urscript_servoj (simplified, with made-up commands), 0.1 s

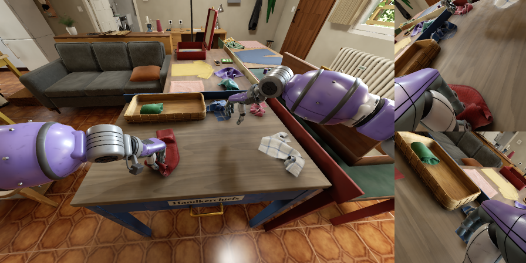R joints 105 52 -77 93 70 -56 19, 611 -200 908, 0 0 -100, 91 42 0, 52, tips 15 13 124, 21 80 125, 4 81 125, -13 81 121. L joints 111 56 -101 126 50 -52 47, 451 108 842, -4 2 -100, -81 59 5, 4, tips 15 -31 125, 21 -51 126, 3 -50 126, -13 -48 122. Torso joints 385. Base. Head -5 45. Camera 182 -7 1267, 70 -6 -71, -9 -100 0
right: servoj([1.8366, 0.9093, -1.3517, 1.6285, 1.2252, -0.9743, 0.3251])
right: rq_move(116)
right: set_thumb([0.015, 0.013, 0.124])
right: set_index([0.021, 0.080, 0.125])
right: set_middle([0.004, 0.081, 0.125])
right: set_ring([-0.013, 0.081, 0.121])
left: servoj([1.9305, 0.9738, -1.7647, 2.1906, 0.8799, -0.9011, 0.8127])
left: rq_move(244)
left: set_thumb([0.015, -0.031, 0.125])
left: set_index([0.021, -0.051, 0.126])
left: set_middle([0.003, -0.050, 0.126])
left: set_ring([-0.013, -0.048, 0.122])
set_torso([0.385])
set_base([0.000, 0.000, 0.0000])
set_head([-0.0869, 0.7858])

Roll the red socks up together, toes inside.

right: rq_move(115)
right: set_index([0.021, 0.081, 0.125])
right: set_ring([-0.013, 0.080, 0.122])
left: servoj([1.9958, 0.8792, -1.7574, 2.1148, 1.0744, -1.0383, 0.7872])
left: rq_move(255)
left: set_thumb([0.017, -0.055, 0.118])
left: set_index([0.020, -0.038, 0.121])
left: set_middle([0.004, -0.043, 0.123])
left: set_ring([-0.013, -0.048, 0.121])
set_head([-0.0874, 0.7886])
